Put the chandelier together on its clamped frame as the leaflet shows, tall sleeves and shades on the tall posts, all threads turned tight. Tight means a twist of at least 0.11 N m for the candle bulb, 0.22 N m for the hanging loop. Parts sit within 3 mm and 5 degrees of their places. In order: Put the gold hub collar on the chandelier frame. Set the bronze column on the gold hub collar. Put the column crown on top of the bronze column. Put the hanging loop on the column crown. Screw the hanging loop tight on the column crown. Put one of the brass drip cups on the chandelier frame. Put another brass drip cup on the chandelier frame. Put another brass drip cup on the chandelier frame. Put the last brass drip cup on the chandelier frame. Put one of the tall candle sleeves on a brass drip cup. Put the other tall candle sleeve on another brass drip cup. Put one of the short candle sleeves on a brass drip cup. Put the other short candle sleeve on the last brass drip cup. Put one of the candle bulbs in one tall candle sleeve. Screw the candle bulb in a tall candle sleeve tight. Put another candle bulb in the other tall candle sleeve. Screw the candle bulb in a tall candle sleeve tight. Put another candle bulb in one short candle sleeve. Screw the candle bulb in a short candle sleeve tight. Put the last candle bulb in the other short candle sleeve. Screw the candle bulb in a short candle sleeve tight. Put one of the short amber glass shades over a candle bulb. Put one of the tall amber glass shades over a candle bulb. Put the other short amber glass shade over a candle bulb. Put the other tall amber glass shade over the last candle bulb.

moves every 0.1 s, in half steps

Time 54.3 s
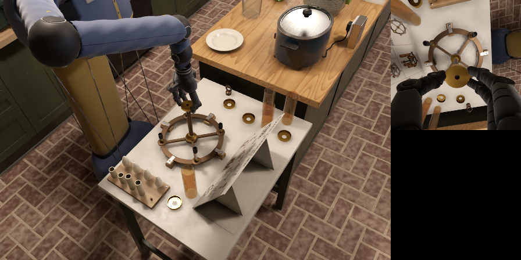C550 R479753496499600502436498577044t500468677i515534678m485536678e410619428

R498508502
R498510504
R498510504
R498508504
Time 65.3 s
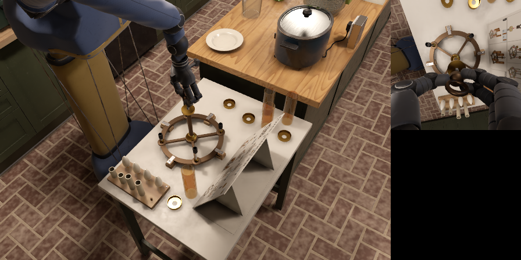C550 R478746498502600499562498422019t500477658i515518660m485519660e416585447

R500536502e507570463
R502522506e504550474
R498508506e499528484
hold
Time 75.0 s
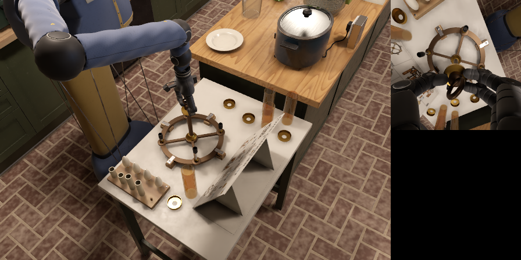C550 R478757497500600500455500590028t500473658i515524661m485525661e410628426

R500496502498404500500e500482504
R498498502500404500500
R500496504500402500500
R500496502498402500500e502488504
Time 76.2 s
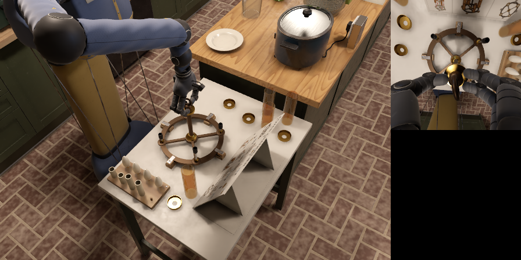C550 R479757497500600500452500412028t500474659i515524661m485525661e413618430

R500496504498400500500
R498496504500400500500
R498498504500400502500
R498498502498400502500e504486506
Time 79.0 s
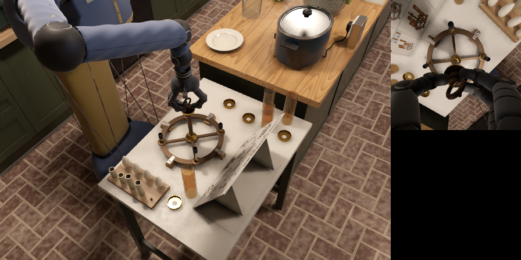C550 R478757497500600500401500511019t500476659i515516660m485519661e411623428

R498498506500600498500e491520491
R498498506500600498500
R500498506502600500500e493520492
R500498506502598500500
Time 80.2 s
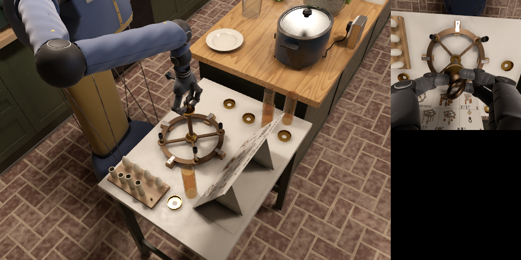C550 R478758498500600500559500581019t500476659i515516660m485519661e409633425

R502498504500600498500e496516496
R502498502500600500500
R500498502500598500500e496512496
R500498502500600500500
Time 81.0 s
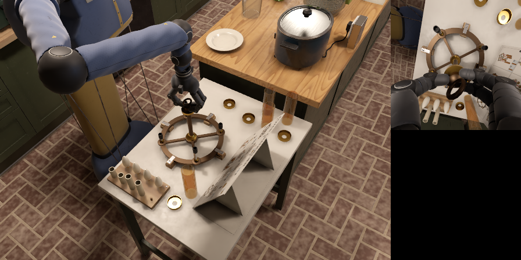C550 R479758498500600500593499463019t500476659i515516660m485519661e409638424

R498498502500502500500
hold
R498496502500496500500t500505497i500496498m500494497
R498496502500492500500t500501500i500499500m500499500e498488502
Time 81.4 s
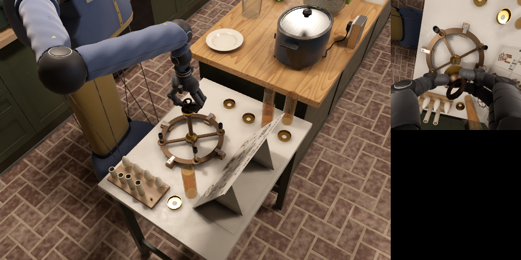C550 R479758498501600500593499464019t500476659i515516660m485519661e409638424

R498494502500480500500t500499500i500501500m500501500e503466508
R498494502500452500500t500498500i500503500m500503500e503464508
R498496502498428500500t500497500i500504500m500504500
R498498502498418500500t500496500i500504500m500504500e500486502
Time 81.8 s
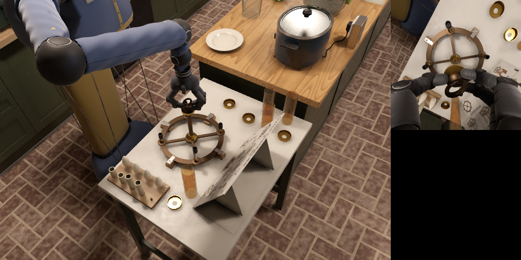C550 R478757498501600500600499501026t500473659i515519661m485522661e410632425

R498498502500410502500i500503500m500503500
R498496502500402502500t500501500i500505500e498486502
R498498504498400500500m500501499
R498496504498400500500t500503500
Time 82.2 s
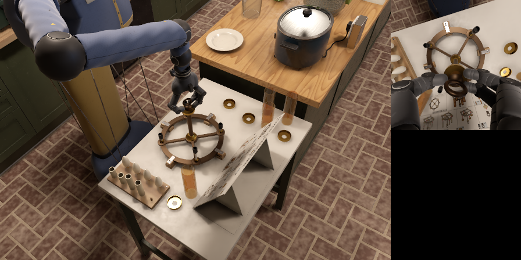C550 R478758498501600500576500566029t500473659i515524661m485524661e410628426

R498496502500400500500e498488502
R498498502500404500500
R500498502498406500500
R500498502498406500500e498506498
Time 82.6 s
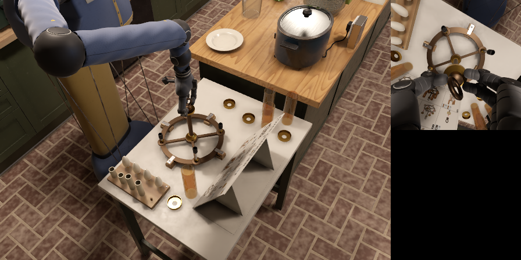C550 R478758497501600500523500597029t500474659i515525661m485525660e411626427

R500496502498406500500
R498498502498404500500
R500496502498402500500e502488504
R500498502498400502500
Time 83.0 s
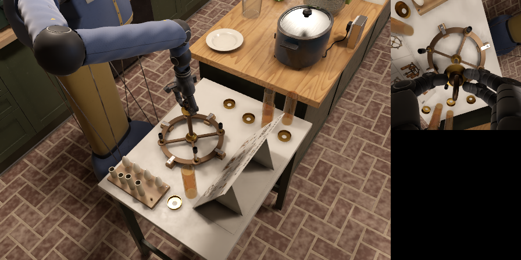C550 R478757497501600500447501585029t500474659i515525661m485525660e411625427

R500498504500398502500e502486504
R498498504500400500500
R498496502498400500500e498484502
R500496502498400500500
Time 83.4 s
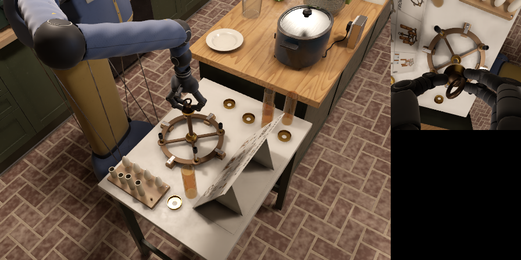C550 R478758497500600500404500527029t500474659i515525661m485525660e412621428

R502496504500398500500e502484506
R500498504500400500500
R498498502498400500500e502482506
R498498502498400500500
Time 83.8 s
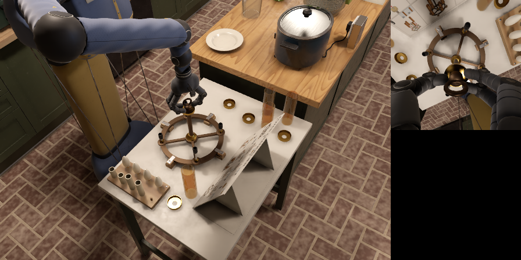C550 R479758497500600500411500455029t500474659i515525661m485525660e413617430

R500496504498400500500e502484506
R500498504500400500500
R500498504500398500500e503482508
R498498502498398500500
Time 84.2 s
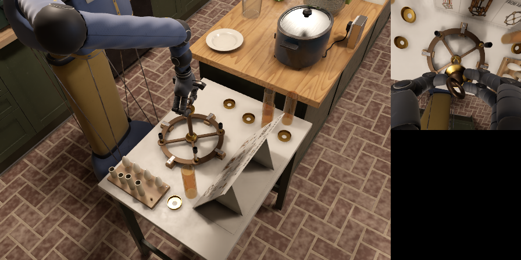C550 R479758497501600500464500407028t500474659i515525661m485525660e414613432

R498496504498400500500
R498496504498402502500e505484508
R500496504500400502500
R500498504500400500500e505482510
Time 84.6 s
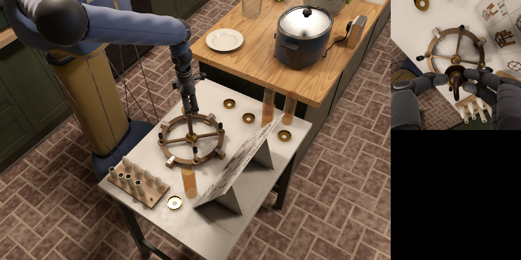C550 R479758497500600500527500404028t500474659i515525661m485525660e416609435

R498498502500410500500
R498496502500444500500
R498498504500480500500
hold
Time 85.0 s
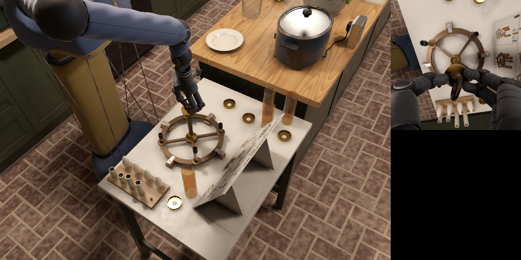C550 R479758498500600500565500424028t500474659i515525661m485525660e416606436

R500498502
R500496502t500505500i500494500m500495500
R498496504500506500500e495514492
R498496504500510500500t500500499i500494500m500495500e491526485
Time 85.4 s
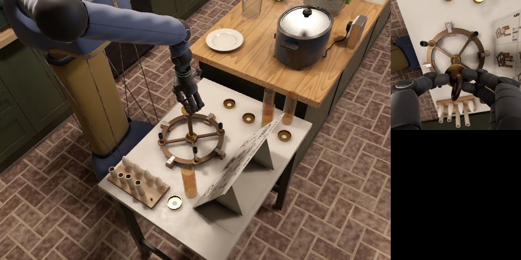C550 R478758498500600500563500422022t500476660i515520661m485521660e416607436

R500498502500516500500t500498499i500494499m500498500e489536481
R500498502500528500500i500494499m500500499
R500498502500556500500t500503499i500499499m500498499
R500496502500584500500t500506498i500498498m500496498
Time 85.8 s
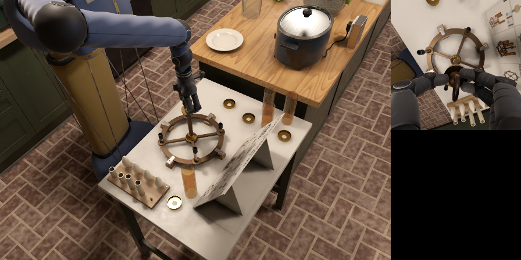C550 R479758497500600500537500407021t500475659i515516660m485520660e415612433

R498498502500596500500t500509496i500496497m500493497
R498498502500600498500i500495497e491522489
R498496502500600498500t500508496i500494497m500493497
R496496502500600500500t500508497
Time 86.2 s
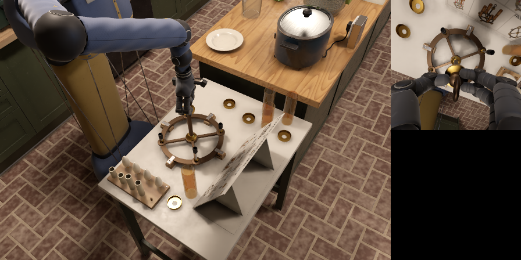C550 R479758497501600500465500406019t500476658i515517660m485520660e413617431

R496496502500600500500e493524488
R496498502500600500500
R496496504500598498500e491518491
R496496504502600498500
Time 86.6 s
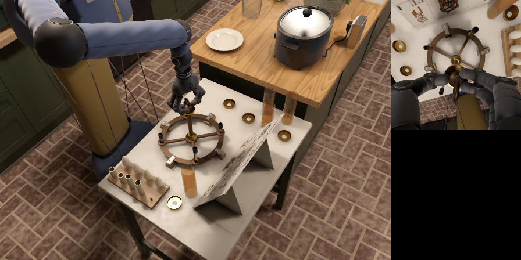C550 R479758497501600500412500453019t500476658i515516660m485520660e412621429

R496498504502600500500e491520491
R496498504500600500500
R496498506500600500500
R498498506500600498500e491520491
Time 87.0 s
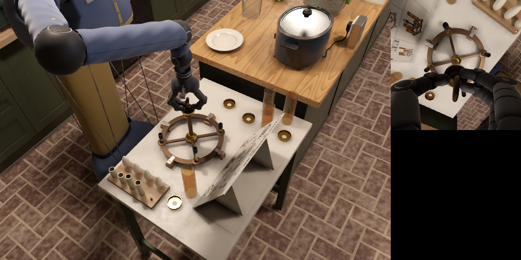C550 R479758497500600500401500515019t500476659i515516660m485519660e411625427

R498498506500598498500
R498498506500598500500
R498498506502598500500e498506498
R498498506500596498500e498492500
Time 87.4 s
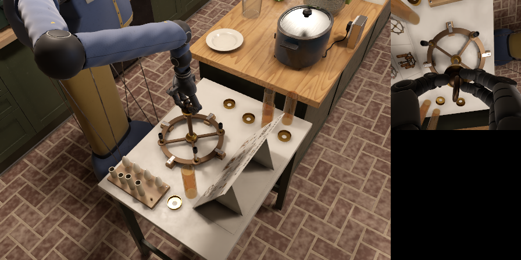C550 R478758497500600500435500576019t500476658i515516660m485520660e410627426

R500498506500594498500
R500496506500594500500
R500496506502598500500e496518494
R500498506502598500500
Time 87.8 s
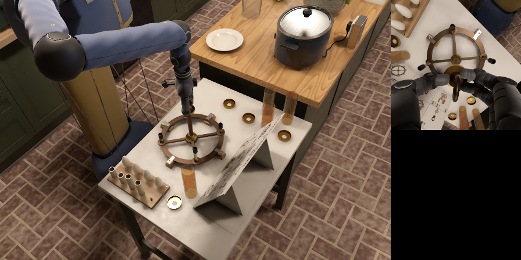C550 R478758497500600500509500600019t500476659i515516660m485519660e410629426

R502498506500598500500
R502496506500598500500e498516496
R502498506500600498500
R502498504500600498500e494516494
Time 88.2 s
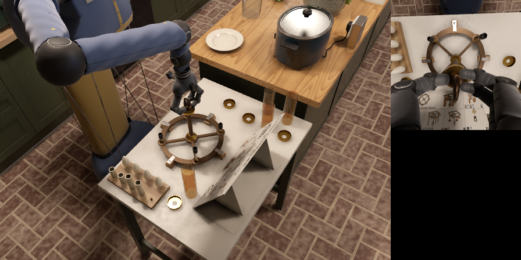C550 R478758498501600500572500569019t500476658i515516659m485519660e410632425

R502496504500600500500
R502496504500600500500e496518494
R502498502500600500500
R502498502502600500500e492512495
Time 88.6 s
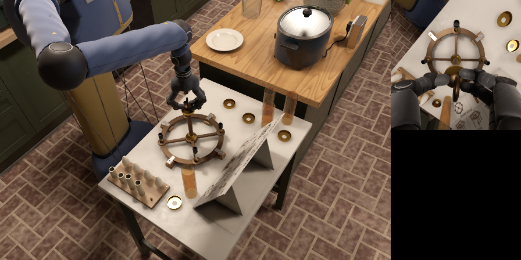C550 R478758498500600500600500503019t500476658i515516659m485519660e410635424

R500496502502598500500
R500496502500570498500
R500498502500532500500
hold
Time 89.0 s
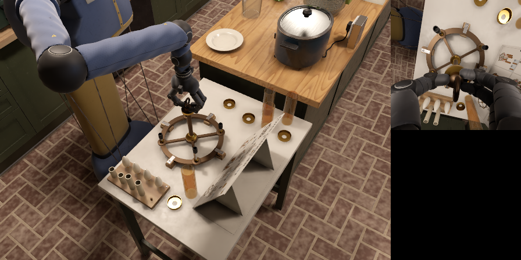C550 R479758498500600500593500463019t500476658i515516660m485520660e409637424

Rt500508496i500495498m500492497
Rm500493497
R500496502498494500500t500503499i500498500m500497499e500490500
R500494502498488500500t500499500i500501500m500501500e500482500
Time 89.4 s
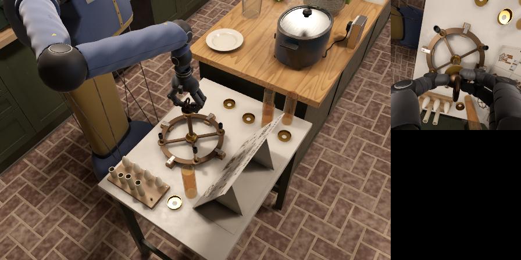C550 R479758498500600500594500465020t500476659i515517660m485520660e409636424

R500494502500466500500t500498500i500502500m500502500e502466506
R498496502500438500500t500497500i500503500m500503500e500464506
R498496502500420500500t500497500i500503500m500504500
R498496504500412500500
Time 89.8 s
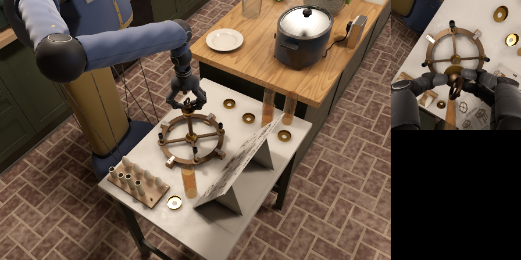C550 R479758498500600500600500510027t500472659i515520660m485523660e410630426

R498496502498404500500t500500499i500505500e500488502
R498498502498402500500t500501500
R498498502498404500500t500502500e500484504
R498498504500406502500e498498500
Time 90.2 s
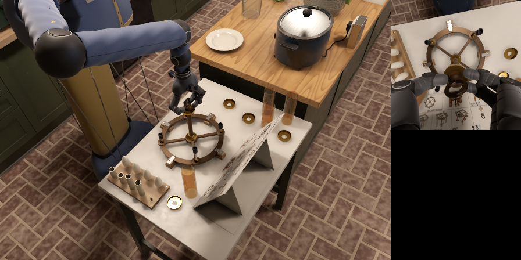C550 R478758497501600500569500572028t500473659i515524660m485524660e411627427

R498496504500404500500
R498498502498402500500
R500498500498402500500
R500496502498402500500e502490504
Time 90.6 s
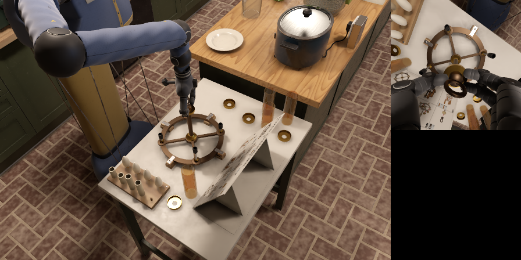C550 R478758497500600500505500600028t500474659i515524660m485524660e411626427

R500496502498402500500
R498498504498402500500e502482506
R498498502500400502500
R500496502500400502500
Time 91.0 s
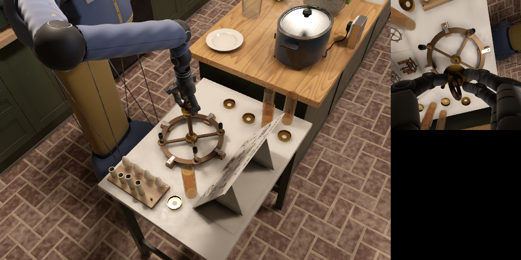C550 R478758497500600500445500584028t500473659i515524660m485524660e412622428

R502496502498400500500e502486504
R500498504498400500500
R498498504498400500500e502482506
R498498502500400500500
